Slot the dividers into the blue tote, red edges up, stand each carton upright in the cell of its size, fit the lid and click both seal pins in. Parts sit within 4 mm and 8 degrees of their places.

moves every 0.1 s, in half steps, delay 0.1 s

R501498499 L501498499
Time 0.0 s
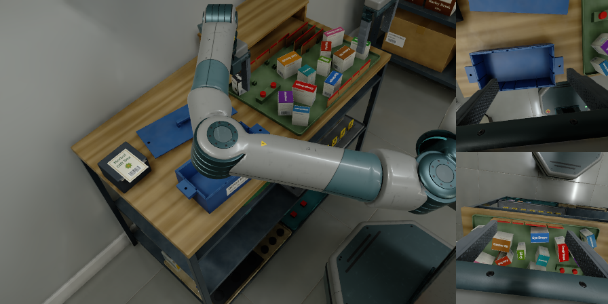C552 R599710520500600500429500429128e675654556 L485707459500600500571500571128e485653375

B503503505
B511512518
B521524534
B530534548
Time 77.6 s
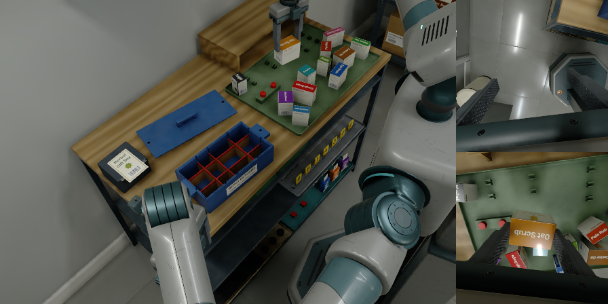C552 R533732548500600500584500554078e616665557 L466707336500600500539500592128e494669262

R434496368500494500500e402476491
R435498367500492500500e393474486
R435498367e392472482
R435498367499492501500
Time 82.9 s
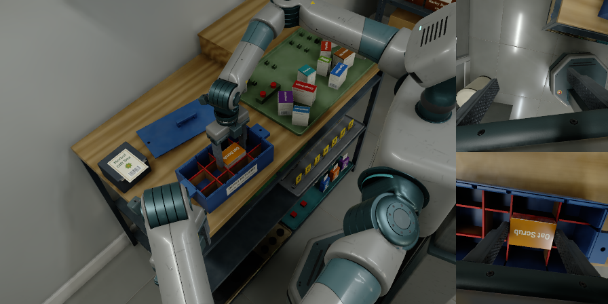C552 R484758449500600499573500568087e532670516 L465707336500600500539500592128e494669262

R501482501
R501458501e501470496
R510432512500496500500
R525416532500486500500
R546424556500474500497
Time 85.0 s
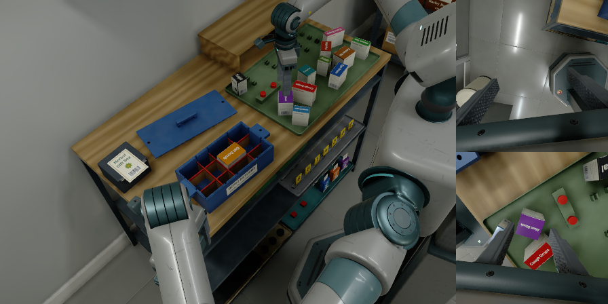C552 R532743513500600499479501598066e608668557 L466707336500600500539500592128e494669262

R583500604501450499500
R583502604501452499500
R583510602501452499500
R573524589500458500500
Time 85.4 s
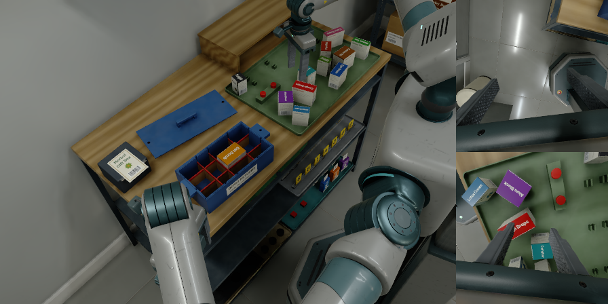C552 R545743530500600499454501589066e628672557 L466707336500600500539500592128e494669262

R553540563500470500500
R533542538500482500500e535512494
R515530516
R506514505503496500500
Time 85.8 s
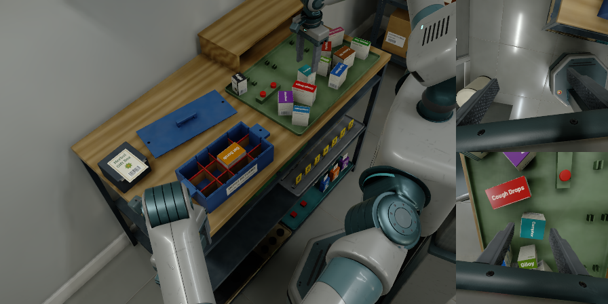C552 R553749540500600499440501580066e637675556 L466707336500600500539500592128e494669262

hold
hold
R503498500500500500500
hold
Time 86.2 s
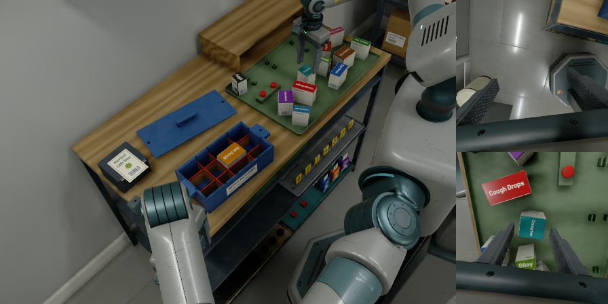C552 R554751541500600500439500579066e637675556 L466707336500600500539500592128e494669262

hold
R500512500500500500497
R500526500
R501536499500498500497
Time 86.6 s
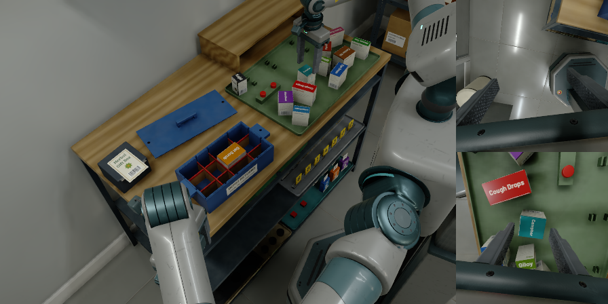C552 R554751541500600500439500579063e636676556 L466707336500600500539500592128e494669262

R501538499
R501526499500498500497
hold
R501504499500500500497
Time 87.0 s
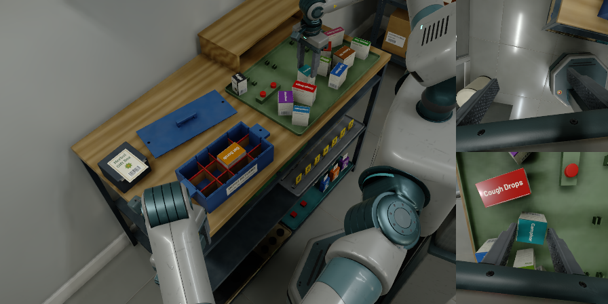C552 R553757541501600500438501578057e636677557 L466707336500600500539500592128e494669262

hold
R501498499500500503497
hold
R503498500500500500497
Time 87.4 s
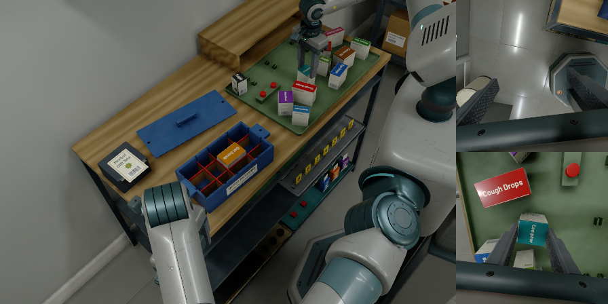C552 R553757541500600500438500578051e636677556 L466707336500600500539500592128e494669262

R503498500500500500500
hold
R501494499
R501470499
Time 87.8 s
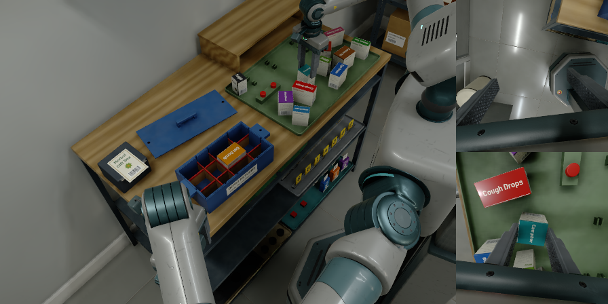C552 R554757541500600500438500578050e636677556 L466707336500600500539500592128e494669262

R501438499
R500402497
R494380492
R476382470e465458503
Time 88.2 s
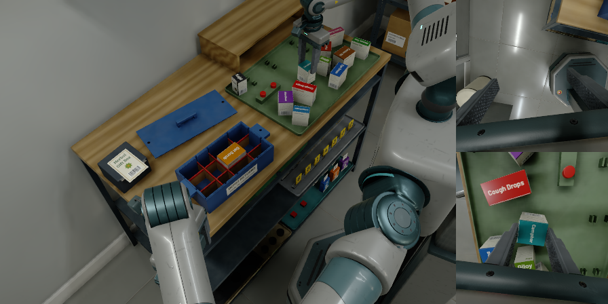C552 R553747541500600500438500578050e637675556 L466707336500600500539500592128e494669262

R457400444
R436434419500498500500
R421464400
R414486390500496500500
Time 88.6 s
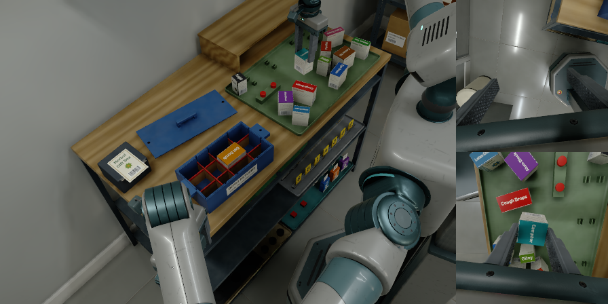C552 R546732532500600500438500578050e625668557 L466707336500600500539500592128e494670262

R412496386e358462494
R411498385
R413498384500498500500
R412498386
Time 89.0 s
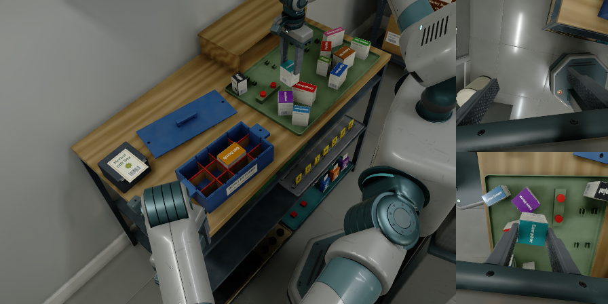C552 R532732514500600500437500577050e602662556 L465707336500600500539500592128e494669262

R412498386499498501500e356474462
R411498385499496501500e357476455
R411498385e359478446
R412498386e362482437
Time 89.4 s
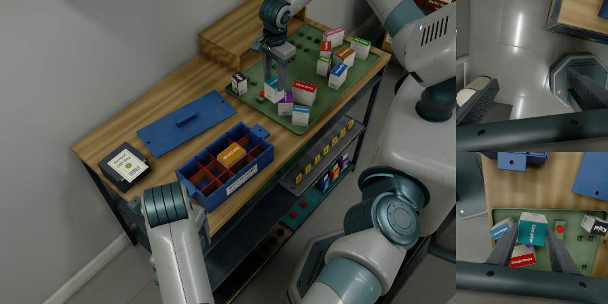C552 R517732495500600500435500576050e579658549 L465707336500600500539500592128e494669262

R412500386499498501500
R412498386499498501500
R412498386
R412498386499498501500
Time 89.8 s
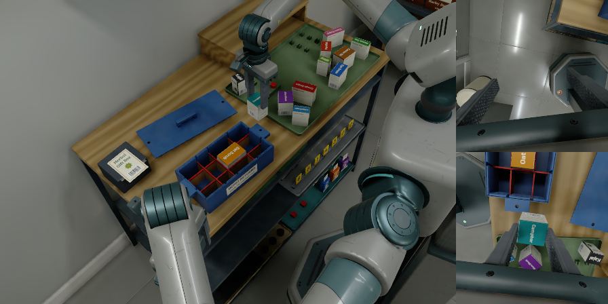C552 R502732477501600500434500576050e557656537 L465707336500600500539500592128e494670262

R411498387499496501500e387496407
R411498387
R412498386
R414500387499498501500
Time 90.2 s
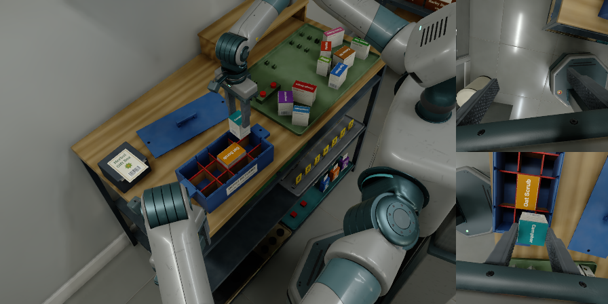C552 R488732458501600500433501574050e540655521 L465707336500600500539500592128e494669262

R415502391
R427508408500498503500
R445516430500498503500
R469518457
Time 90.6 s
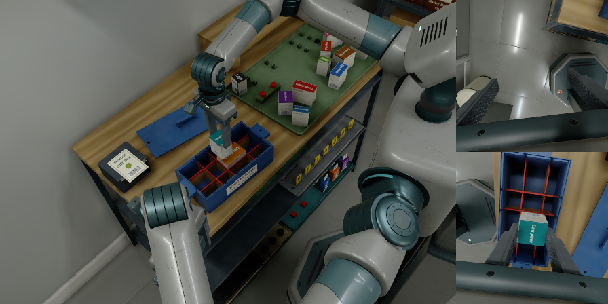C552 R474733441501600500433501574050e527657505 L465707336500600500539500592128e494669262

R486514479
R497508494
hold
hold
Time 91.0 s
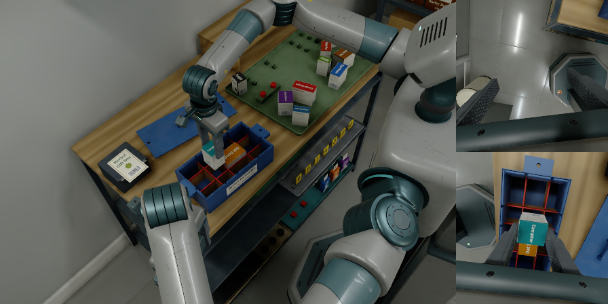C552 R471735437500600500432500574050e525659503 L465707336500600500539500592128e494669262

hold
R501508501
R503518503
R503534503
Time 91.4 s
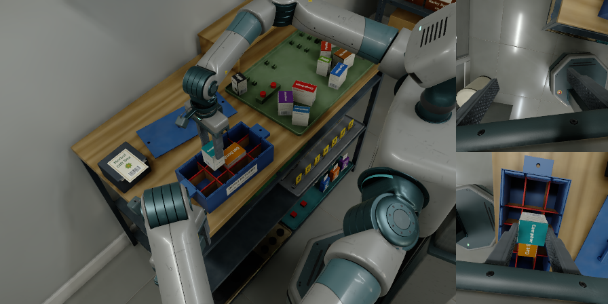C552 R471736437500600500432500574050e525659503 L465707336500600500539500592128e494669262

R503542503
R503540503
R503534500
R503524500
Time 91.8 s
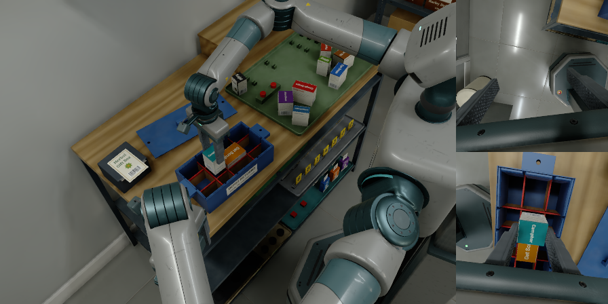C552 R471743438500600500432500574050e525663503 L465707336500600500539500592128e494669262

R503522500
R503532500e494516495
R503548500
R503562500
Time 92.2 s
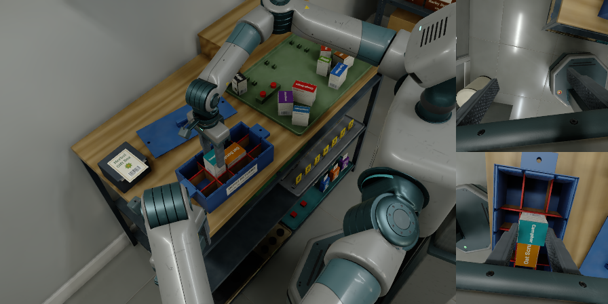C552 R471748437500600500432500574050e524666503 L465707336500600500539500592128e494669262

R504566501
R503548503
R504526501
R501508501
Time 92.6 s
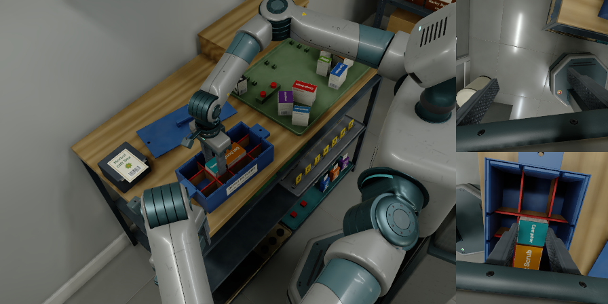C552 R471757438500600500432500574050e523671503 L465707336500600500539500592128e494669262

hold
hold
hold
R503500500500500500508
hold
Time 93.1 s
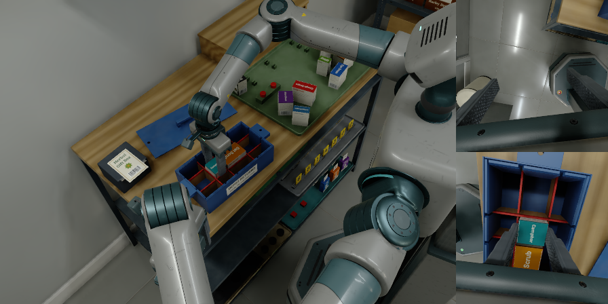C552 R471757438500600500432500574050e523671503 L465707336500600500539500592128e494669262

hold
hold
R503482500
R503454500
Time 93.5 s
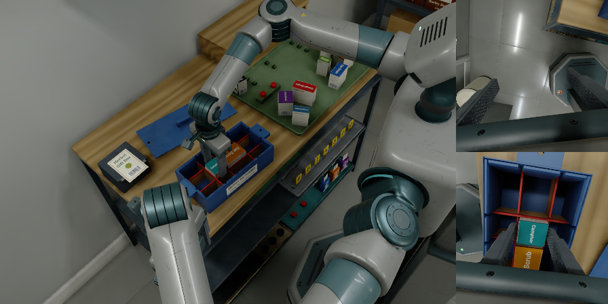C552 R471758437500600500432500574058e523671503 L465707336500600500539500592128e494669262

R512428514
R533416536500498500500
R556428563500496500500
R578452589500494500500
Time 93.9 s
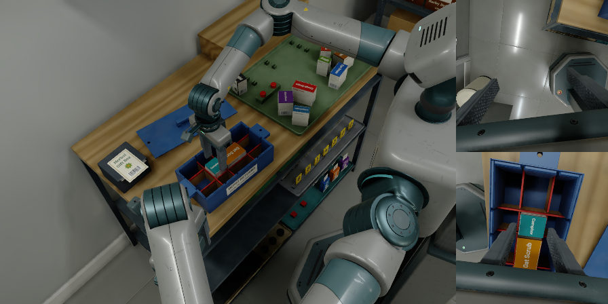C552 R474747440500600500432500573058e527664508 L465707336500600500539500592128e494669262

R592478604500492500500
R598492609499492499500e592490607
R599496611499492499500e599490602
R601498612
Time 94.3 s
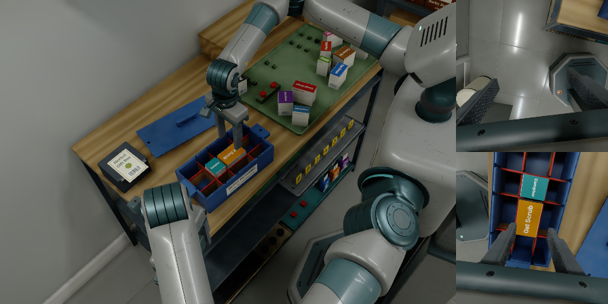C552 R487743457499600500429500570058e541661525 L465707336500600500539500592128e494669262

R601498612501494499500
R601498612501494499500
R601500612501492499500
R601500612500492497500
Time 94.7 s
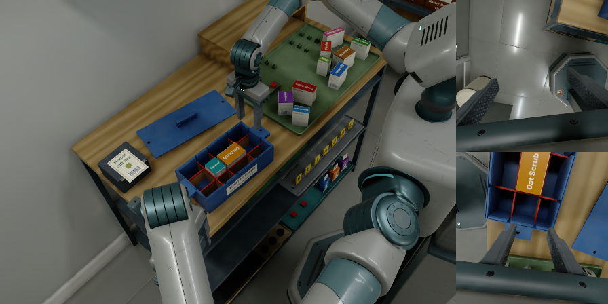C552 R503743475499600500426500568058e560662540 L465707336500600500539500592128e494669262

R601500612500492497500e634510570
R601498612500492500500e642506561
R602498611500492500500
R602498611
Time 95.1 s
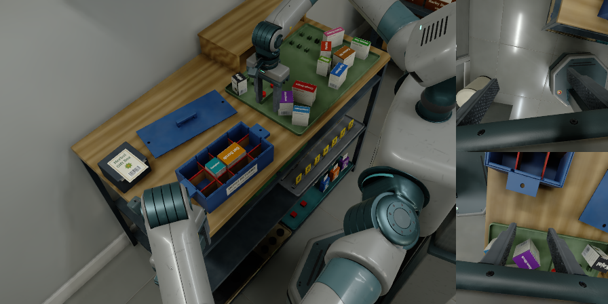C552 R518743493500600499423500564058e584663552 L465707336500600500539500592128e494670262

R602500611501494499500
R601500612501494499500
R599500611501492499500e649524518
R599498611501492499500e648520508
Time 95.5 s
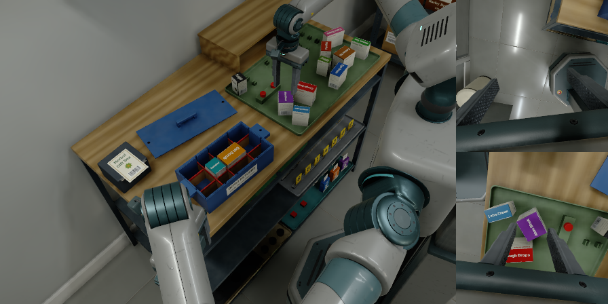C552 R534743511500600499421500561058e609667557 L466707336500600500539500592128e494670262

R599498611501492499500
R601498612501494499500
R601500612501494499500
R601500612500494500500
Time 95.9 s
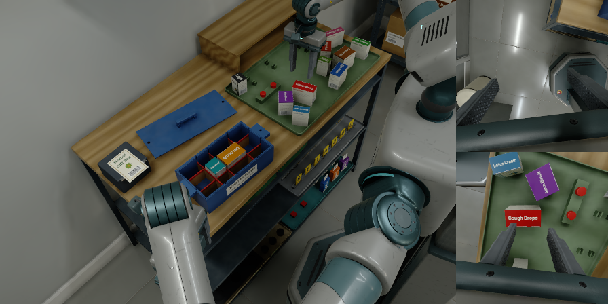C552 R550743529500600500419500558058e633672557 L466707336500600500539500592128e494669262

R600502609500492500500
R599508608501492499500
R586522593501494499500
R562542568501496499500
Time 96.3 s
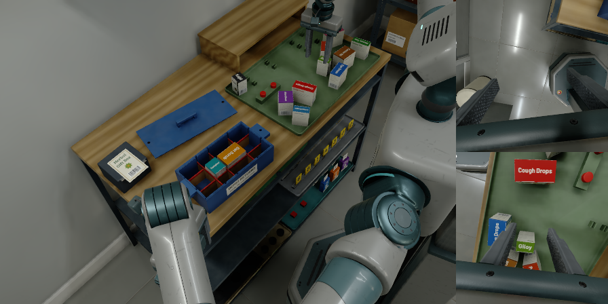C552 R565744547500600499416500555058e652678552 L466707336500600500539500592128e494669262

R538544541
R518532519
hold
R503502500
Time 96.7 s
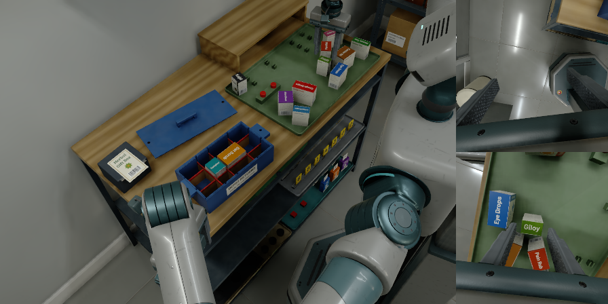C552 R571750554500600499416501554058e656680551 L466707336500600500539500592128e494669262

hold
hold
hold
hold
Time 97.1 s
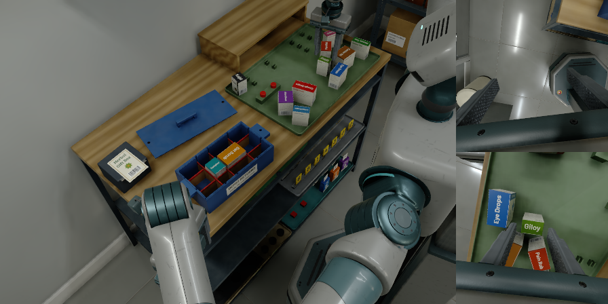C552 R572750554500600500416500554058e656680551 L466707336500600500539500592128e494669262

R500498497
hold
R500498497
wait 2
R500514497500500500497
R500528497
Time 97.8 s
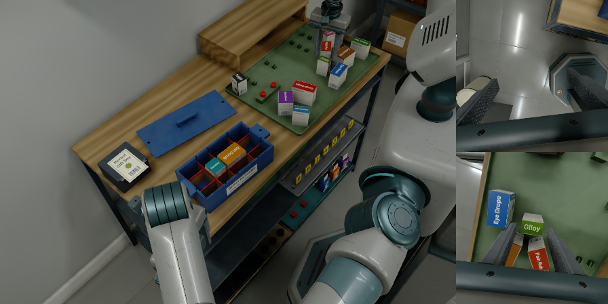C552 R571750554500600500416500554058e656680551 L466707336500600500539500592128e494669262

R501538499500500500497
R500538500
R501526499501500501497
hold
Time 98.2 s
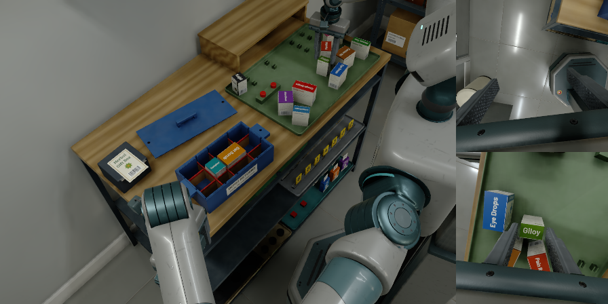C552 R571756554500600500416501554049e655680551 L466707336500600500539500592128e494669262

R501504499500500500497
hold
R501498499500500500497
hold
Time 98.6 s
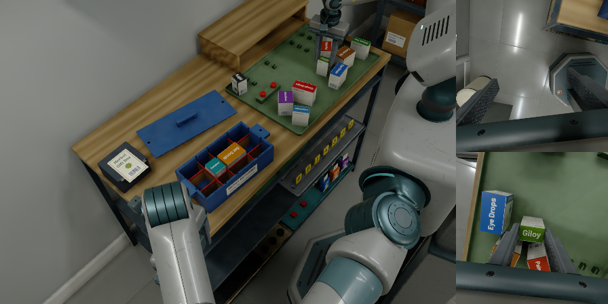C552 R571757554500600500416501554043e655680551 L466707336500600500539500592128e494669262

R501498499500500500497
hold
hold
R503494500
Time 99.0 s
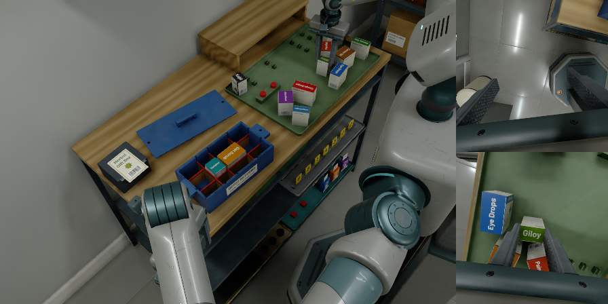C552 R571757554500600500416501554042e655680551 L466707336500600500539500592128e494669262

R503470500
R501440499
R500404497
R495380493500498500500
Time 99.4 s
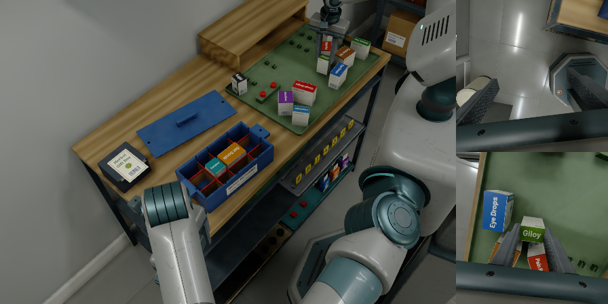C552 R571752554500600500416501554042e656680551 L466707336500600500539500592128e494669262

R476380475500492500500
R453398451500484500500e445464518
R429432426500474500500e417456524
R413464411500470500500
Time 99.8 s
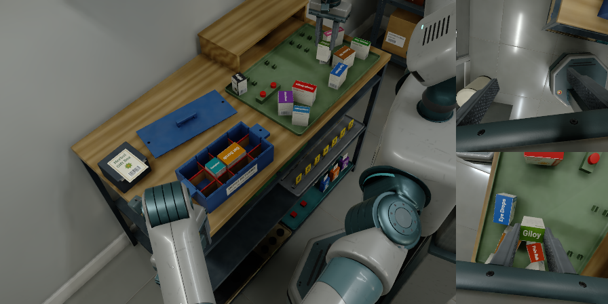C552 R567734549500600500413500549042e649675553 L466707336500600500539500592128e494669262

R404486403500466500500
R401494398500466500500
R401498398500464500500
R400498396499464501500e363462510
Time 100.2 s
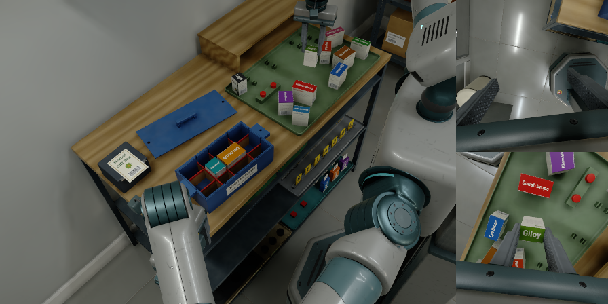C552 R551732534500600500405500532042e630669557 L466707336500600500539500592128e494669262

R400500396499464501500e361462503
R400498396499464501500e354462493
R401498398499464501500e355468486
R400498399499464501500e352474477
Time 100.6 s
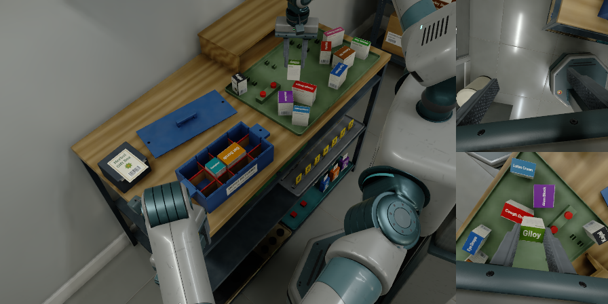C552 R535732518501600500401501512042e607662556 L466707336500600500539500592128e494669262

R400498399499466501500e352478469
R401498398499466501500e351484460
R400498396499464501500e357486455
R401498398499464501500e361488447
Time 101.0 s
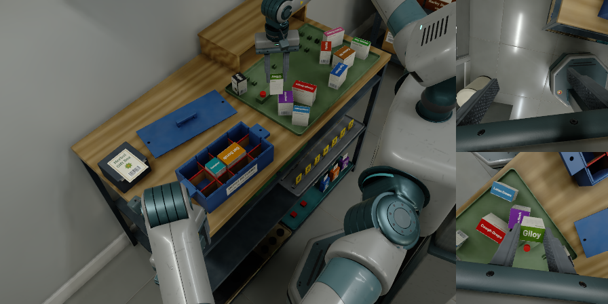C552 R518732501501600500400501493042e583659551 L465707336500600500539500592128e494669262

R401500398499464501500e365490440
R401500398499464501500
R400500399499464501500
R400498399499466501500
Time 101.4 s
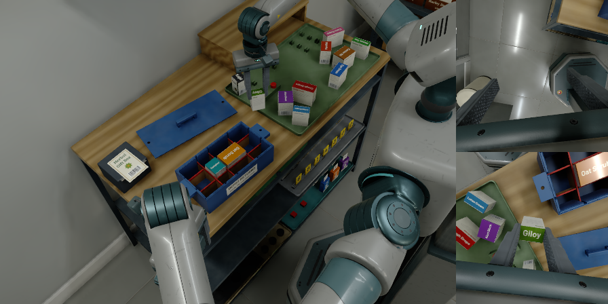C552 R502732485501600500404501473042e562657540 L465707336500600500539500592128e494669262

R400498399499466501500
R401498398500466503500e390504412
R400498399500464503500e396504406
R401498401500464503500e400504399
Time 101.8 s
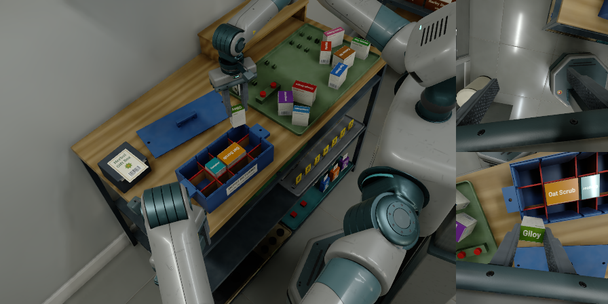C552 R486732468501600500411501455042e543658526 L465707336500600500539500592128e494669262

R401500401499464501500e404508392
R406502402499466501500e412512392
R419508417499470501500e427520405
R439514436500478503500
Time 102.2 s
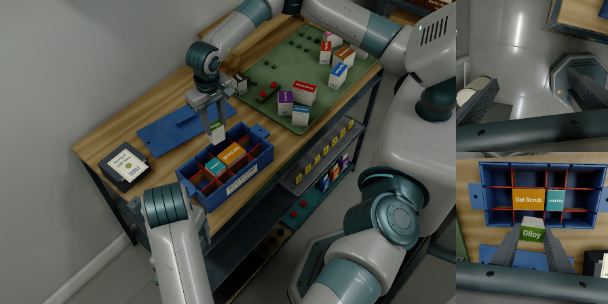C552 R470732452501600500421501438042e529659509 L465707336500600500539500592128e494669262

R465516465500486503500
R485514484
R496510496
hold
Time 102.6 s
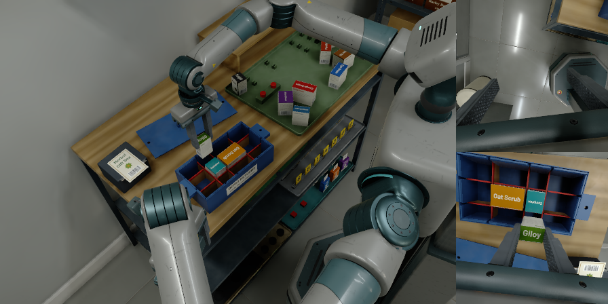C552 R463735446501600500427501432042e525662504 L465707336500600500539500592128e494669262

hold
hold
hold
hold
hold
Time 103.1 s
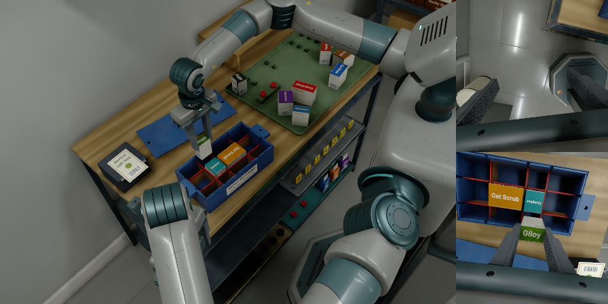C552 R463735445500600500427500432042e525662504 L465707336500600500539500592128e494669262

R504496501
R506496503
hold
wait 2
R504498501
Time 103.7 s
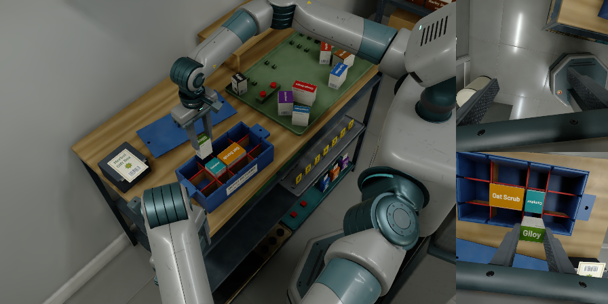C552 R463735446500600500427500432042e525662504 L465707336500600500539500592128e494669262

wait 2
R503508500
R503518500
R503534500
R503542500
R501542501
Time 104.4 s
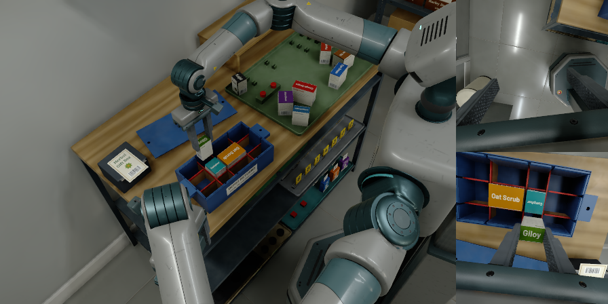C552 R463739446500600500427500432042e525665504 L465707336500600500539500592128e494669262

R501534501
R503524500
R503522500
R504532501
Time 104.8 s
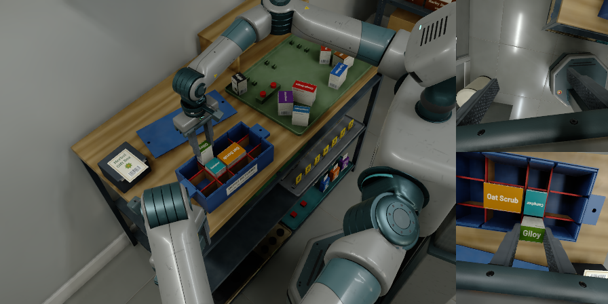C552 R463744446501600500427500432042e524668504 L465707336500600500539500592128e494669262

R504548501
R503562503
R501566501
R503550500
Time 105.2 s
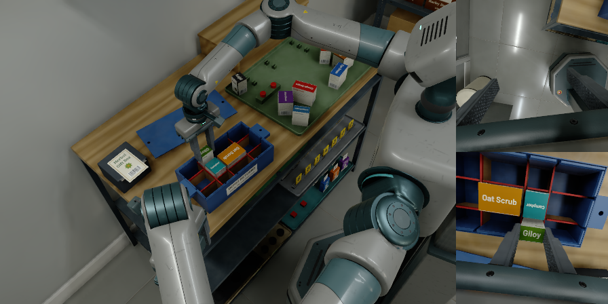C552 R463752446501600500427500432042e524673504 L465707336500600500539500592128e494669262

R503526500
hold
hold
hold
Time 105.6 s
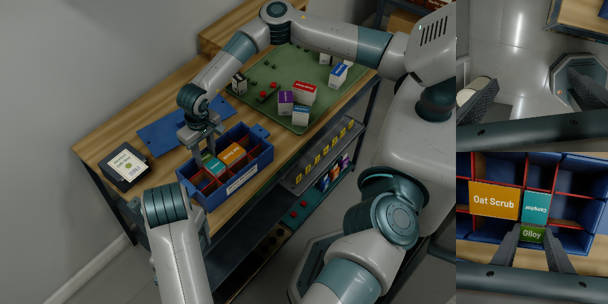C552 R463757446501600500427500432042e524675504 L465707336500600500539500592128e494669262

R501498501500500500508
hold
R503494500
R503472500
